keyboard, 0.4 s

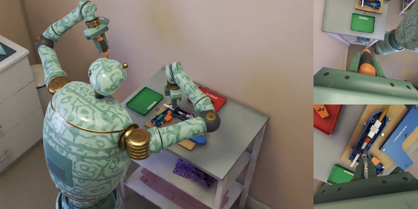R 77 1421 1440, -1 100 -1, 15 -1 -99, 11. L -267 1258 1673, 32 90 -29, -67 0 -74, 31. Base. Camera 1514, 0 70 71, 100 0 0

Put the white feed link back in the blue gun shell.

R> a2 f17 w10 x11 L> x31
